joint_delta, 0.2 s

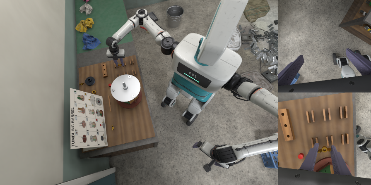R joints 81 111 -81 112 -87 91 -35, 256 -552 175, -1 -1 -100, -60 80 0, 37. L joints -34 131 32 107 120 -72 36, 428 311 240, 0 0 -100, 0 -100 0, 128. Torso joints 391. Base. Camera 618 91 1163, -25 -32 -91, -65 76 -10

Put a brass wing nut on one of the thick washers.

R534456515519505544402490 L500499500500500500500500 B500500500
